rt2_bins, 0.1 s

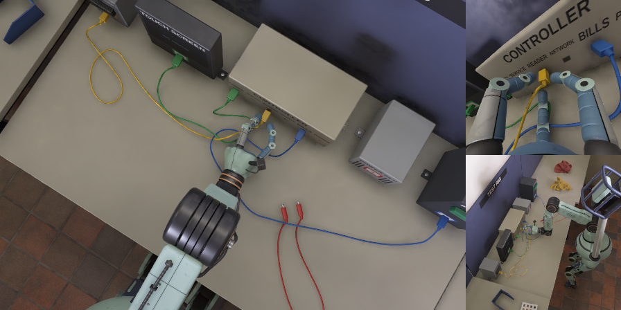R 606 38 51, 98 10 -15, -8 -49 -87, 30, tips 0 -22 146, 19 11 146, -22 12 147. Base. Camera 391 -10 1184, 10 6 -99, 54 -84 0

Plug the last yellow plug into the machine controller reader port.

0 128 128 128 128 128 128 198 128 128 128 128 128 128 129 127 127 128 128 128
